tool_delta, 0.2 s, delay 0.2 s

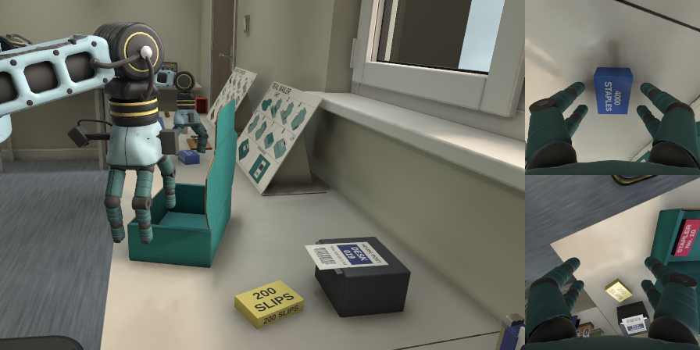R -150 240 526, 6 100 5, 9 -5 100, 86, tips 18 -51 131, 19 51 131, -19 51 131, -19 -51 131. L -227 357 1313, 7 99 -14, 86 1 51, 74, tips 18 45 131, 19 -45 131, -19 -45 131, -19 45 131. Base. Camera 397, 2 31 95, 100 -6 0

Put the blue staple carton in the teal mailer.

R500500500500500500501t500500500i500500500m500501500r500499500 L503500518500500500501t500500500i500500500m500500499r500500500 B500500500
